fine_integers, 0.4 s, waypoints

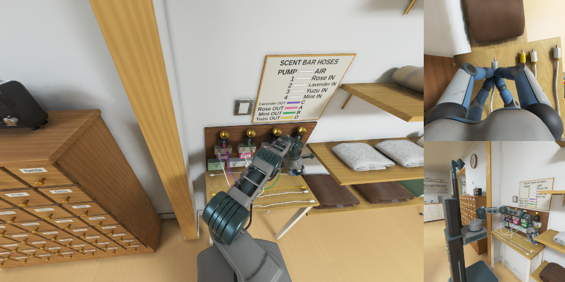R 519 -431 53, -4 -38 -92, -57 77 -29, 6, tips 0 -15 156, 15 0 156, 0 10 158, -10 0 159. Base. Camera 24 154 809, 75 -8 -66, -11 -99 0
51943,-43079,5317,8590,-28108,5349,559,0,-1483,15625,1476,0,15619,0,976,15836,-1027,0,15857,0,0,0

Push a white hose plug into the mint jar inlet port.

51760,-42968,5806,8933,-27888,5570,0,0,1217,13775,-2474,0,12420,0,-3375,11936,3428,0,11955,5,0,1
